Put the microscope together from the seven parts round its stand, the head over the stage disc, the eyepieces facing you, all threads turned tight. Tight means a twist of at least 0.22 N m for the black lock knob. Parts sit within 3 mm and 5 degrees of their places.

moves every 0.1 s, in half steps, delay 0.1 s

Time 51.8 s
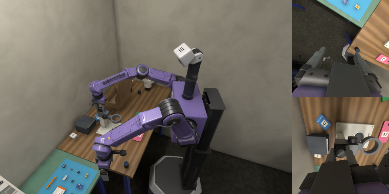C539 R417721480500600503599500490034e491660519 L452716363500600500505500600094e523618372

R501496502502412499500
R500498500501382497500e496516512
R500502500501362494500
R500502500501352494500e493528514
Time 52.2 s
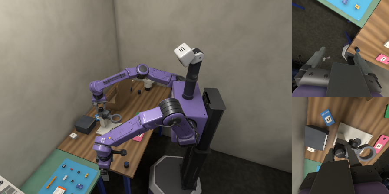C539 R417721481499600503593500537043e491661520 L452716363500600500505500600094e523618372

R500500500501350494500
R500498500502350496500
R500500500502350496500e493526507
R500500500502350496500
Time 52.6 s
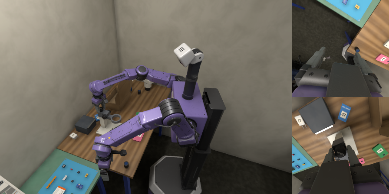C539 R417721481499600503536498593043e490665522 L452716363500600500505500600094e523618372

R500502500503350493500
R500500500503350493500e497528502
R500500500504348495500
R500498500502348496500
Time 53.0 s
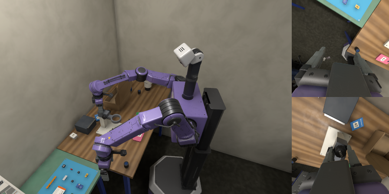C539 R417721480499600503455497589043e489669523 L452716363500600500505500600094e523618372

R500498500502350496500e499522506
R501500502501350494500
R500500500503350493500e500528500
R500500500503350493500
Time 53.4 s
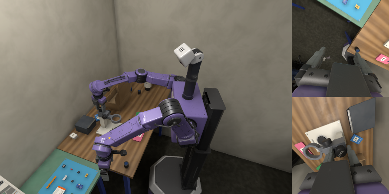C539 R417721481499600503404498527043e489673523 L452716363500600500505500600094e524618372

R500500500502350496500
R500500500502350496500e498524501
R500500500502348496500
R501500502502348496500e497528499
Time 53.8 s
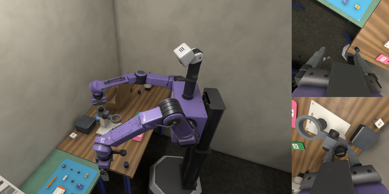C539 R417721481499600503415501447043e488677523 L452716363500600500505500600094e523618372

R500500500503348493500
R500500500503350493500
R500500500504350495500e498520494
R500500500502350496500
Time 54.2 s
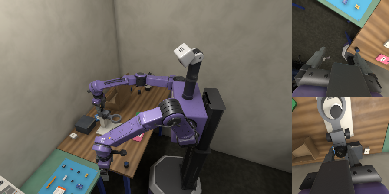C539 R417721481499600504483503402043e488680522 L452716363500600500505500600094e524618372

R500500500501350494500e499526496 Le500498500
R500498500501356494500
R500500500502396496500
R500500500502440499500
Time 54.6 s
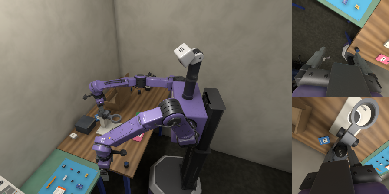C539 R417721481499600503560503420043e488683521 L452716363500600500505500600094e523618372

hold
R501500502500494500485
hold
hold
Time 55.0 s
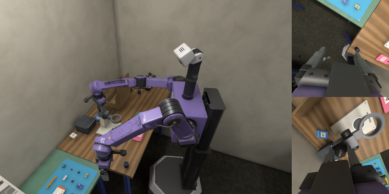C539 R417721481498600504573504431035e488683521 L452716363500600500505500600094e523618372

R500500500
R500500500500508500500
R500500500498544501492e500498500
R500500500498588504500
